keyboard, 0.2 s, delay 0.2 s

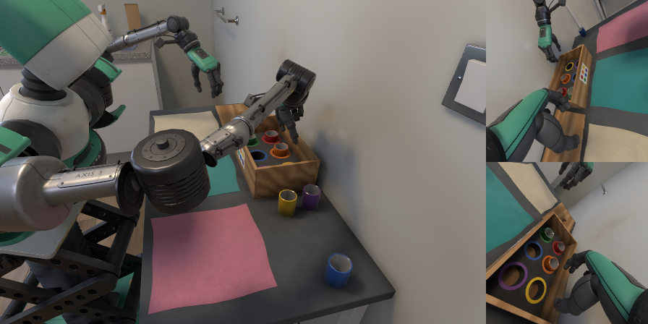R 135 372 689, 30 95 7, -19 -1 98, 60, tips 15 9 124, 24 84 125, 6 84 126, -10 41 66, -22 39 59. L -116 347 929, 6 99 9, -80 0 59, 54, tips 15 -12 124, 24 -81 125, 6 -81 125, -10 -41 66, -21 -40 59. Base. Camera 1312, 1 56 83, 100 -2 0

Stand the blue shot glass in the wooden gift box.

R> d6 f1 s34 e2 j1
